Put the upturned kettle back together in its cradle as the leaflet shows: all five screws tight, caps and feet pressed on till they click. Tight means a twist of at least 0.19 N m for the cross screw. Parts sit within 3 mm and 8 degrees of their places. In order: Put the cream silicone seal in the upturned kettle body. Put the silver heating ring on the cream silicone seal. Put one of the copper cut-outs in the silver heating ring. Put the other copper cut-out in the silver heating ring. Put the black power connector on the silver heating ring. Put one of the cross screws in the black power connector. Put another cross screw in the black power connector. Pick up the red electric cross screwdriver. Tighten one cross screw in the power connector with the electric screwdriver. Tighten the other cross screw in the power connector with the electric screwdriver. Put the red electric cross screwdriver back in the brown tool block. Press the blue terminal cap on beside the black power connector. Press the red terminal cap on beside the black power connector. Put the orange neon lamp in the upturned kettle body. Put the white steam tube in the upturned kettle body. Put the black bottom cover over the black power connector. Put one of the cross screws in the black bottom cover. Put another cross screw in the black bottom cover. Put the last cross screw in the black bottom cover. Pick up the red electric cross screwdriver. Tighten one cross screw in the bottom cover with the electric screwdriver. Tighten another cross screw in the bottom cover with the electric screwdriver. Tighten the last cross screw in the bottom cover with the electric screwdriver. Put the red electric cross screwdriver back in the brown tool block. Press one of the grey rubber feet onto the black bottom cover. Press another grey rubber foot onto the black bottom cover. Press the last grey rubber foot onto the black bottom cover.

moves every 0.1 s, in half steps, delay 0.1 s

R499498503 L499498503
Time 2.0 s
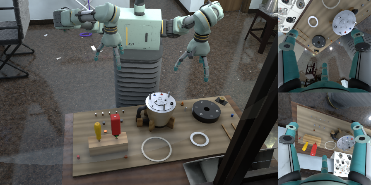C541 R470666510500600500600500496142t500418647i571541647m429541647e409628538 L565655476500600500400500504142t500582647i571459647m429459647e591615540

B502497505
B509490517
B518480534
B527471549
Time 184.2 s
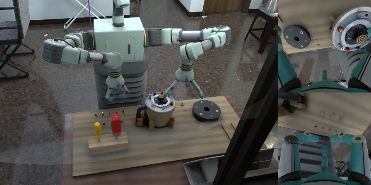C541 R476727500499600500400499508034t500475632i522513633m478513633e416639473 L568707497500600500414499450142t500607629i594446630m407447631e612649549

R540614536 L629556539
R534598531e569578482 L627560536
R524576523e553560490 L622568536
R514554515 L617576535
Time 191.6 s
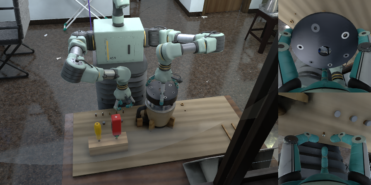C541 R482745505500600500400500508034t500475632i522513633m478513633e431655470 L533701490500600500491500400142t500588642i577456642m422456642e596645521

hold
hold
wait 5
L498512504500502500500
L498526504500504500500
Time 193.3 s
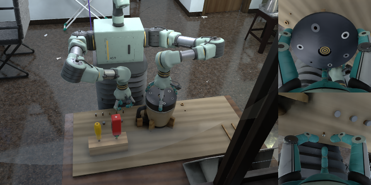C541 R482745505500600500400500508034t500475632i522513633m478513633e431655470 L533712490500600500489500401142t500588642i577456642m423456642e597651520

L498506504
hold
hold
hold
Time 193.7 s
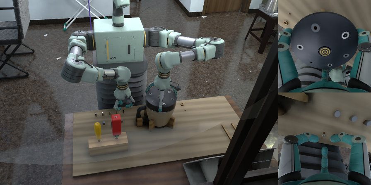C541 R482745505500600500400500508034t500475632i522513633m478513633e431655470 L533713490500600500489500401142t500588642i577456642m423456642e597652520

hold
hold
hold
R502518503t500505500i496498500m504498500 Lt499490504i490507505m510506505
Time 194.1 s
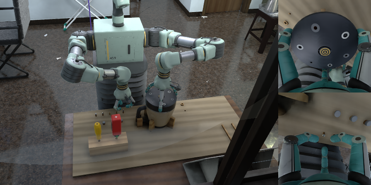C541 R482745505500600500400500508034t500475632i522513633m478513633e431655470 L533713490500600500489500401142t500588642i577456642m423456642e597652520

R503538505t500506500m505497500 L498496501t500497502i497502502m503502502
R503550505i496498500 Lt500501500i501500500m499500500
R501544502t500503500i496497500m505497500 L498494501t500502499i501499499m499499499
R498530501t500503500i496497500m505497500 L498480501t500502498i502499498m498499498
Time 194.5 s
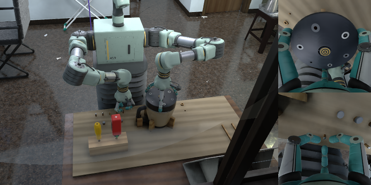C541 R482752506500600500400499508023t500481632i518510633m484510633e433660469 L533713490500600500489500401142t500591641i579455641m420455641e597652520

Rt500503500i496497500m505497500 L497462502t500503498i502499498m498499498
Rt500504500i496498500m505497499 L497442502t500502498i502499498m498499498
Rt500504500i495498500m505497499 L497430502t500503498m498499499e494454509
Rt500504500i495498500m505497500 L497438502t500503498i502499499m498499499
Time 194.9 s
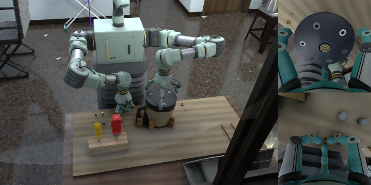C541 R482754506500600500400500508012t500485633i513507633m490506632e433662469 L533706490500600500489500401142t500593639i581454639m419454639e596648521

Rt500504500i496497500 L497452502i502498499m498499499
Rt500504500i496497500m504497500 L497472502t500502499m499499499
Rt500505500i500499500m500500499
Rt500500499i499499499m501499499
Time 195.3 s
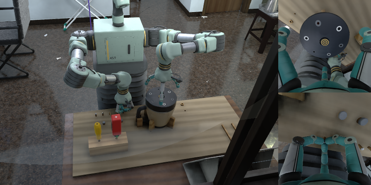C541 R482754506500600500400500508004t500489633i510505633m492504633e433662469 L533700490500600500489500401142t500596637i583452638m417452638e596644522

Rt500501498i496498497m504498497
Rt500502498i494497496m506497497
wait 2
R498482501 L508484497
R498462501 L520472494
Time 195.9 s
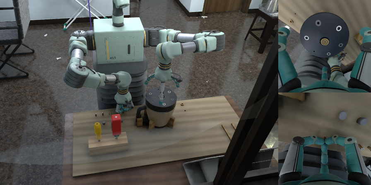C541 R482753506500600500400500508003t500490632i509505633m493504633e433662469 L533700490500600500489500401142t500596637i583452638m417452638e596643522

R498426501m505498496 L551462484
R501396502t500503498i494497496m506497496 L579464476
R507370500t500504497i493496495m506497495 L607468468
R519358497t500503498i494497496m505498496 L623474462
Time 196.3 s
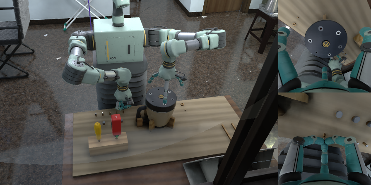C541 R482743506500600500400500508003t500489632i509505633m493504633e431651470 L541696487500600500489500401142t500597637i583452638m417452638e600641529

R537356491m506497496 L629480461
R556362484502500499500t500504497i493496495m506497495 L626484460
R578372477t500505497i492496495m507496495 L615486465
R593384472 L599488470
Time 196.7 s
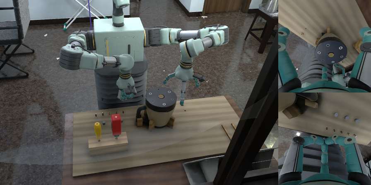C541 R489721504500600500400500508003t500489632i509505633m493504633e431637475 L561693481499600500489500401142t500597637i583452638m417452638e605642537

R606398469t500503498i494497496m505497496 L576490478
R613414466 L554494485
R610434468 L530494491
R599454470 L514496496
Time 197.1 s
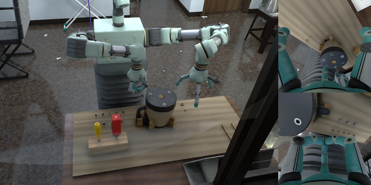C541 R508705498500600501400500508003t500489632i509505633m493504633e442629480 L574692478500600500489500401142t500597637i583452638m417452638e606642540

R578474477
R556492484
hold
R514502496
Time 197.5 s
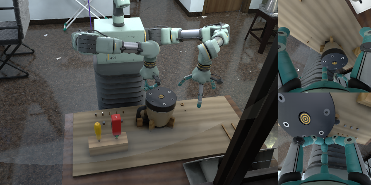C541 R518702495500600501400500508003t500489632i509505633m493504633e450629483 L575692477500600500489500401142t500597637i583452638m417452638e606642540

hold
hold
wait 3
R497504502
R497510502
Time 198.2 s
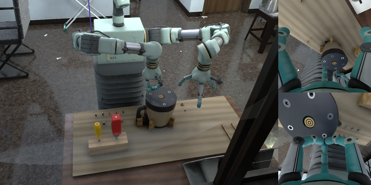C541 R519702495500600500400500508003t500489632i509505633m493504633e451630483 L575692477500600500489500401142t500597637i583452638m417452638e606642540

R497516502
R497518502
R498518504
R498518504
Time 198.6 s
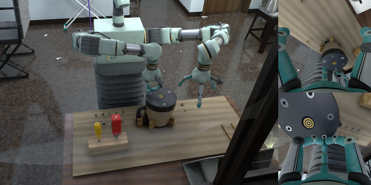C541 R519705495500600500400500508003t500489632i509505633m493504633e451631482 L575692477500600500489500401142t500597637i583452638m417452638e606642540

R499518503
R498518501
R498512501
hold
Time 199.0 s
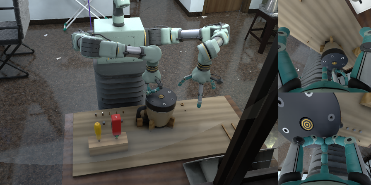C541 R519708495500600501400500508003t500490632i509505633m493504633e452633481 L575692477500600500489500401142t500597637i583452638m417452638e606642540

hold
Rt500504497m507496495
Ri493496495
Rm508496494
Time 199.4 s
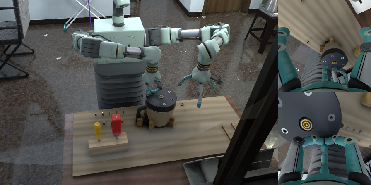C541 R519708495500600500400500508003t500490632i509505632m493504633e452633481 L575692477500600500489500401142t500597637i583452638m417452638e606642540

hold
hold
Lt500499501
Lt500496503i497502503m503502503
Lt500491506i492505506m508504506
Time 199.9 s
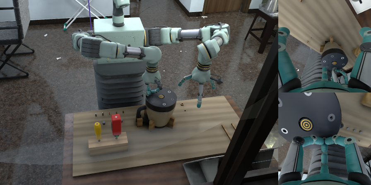C541 R519708495500600500400500508003t500490632i509505632m493504633e452633481 L575692477500600500489500401142t500595639i583452638m417453638e606642540

Lt500488508i489506508m511506508
Lt500490506i491506507m510505507
hold
Li497502502
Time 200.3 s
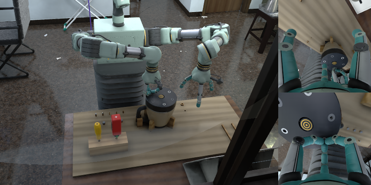C541 R519708495500600500400500508003t500490632i509505632m493504633e452633481 L575692477500600500489500401142t500583646i573458646m428458646e606642540

hold
hold
R498500501t500502498i496498497m504498497 Lt500492500i492504500m507504500
Rt500500499i499500500m501500500 Lt500488500i489506500m510506500
R498498501t500498500i501501500m499501500 Lt500489499m509505499
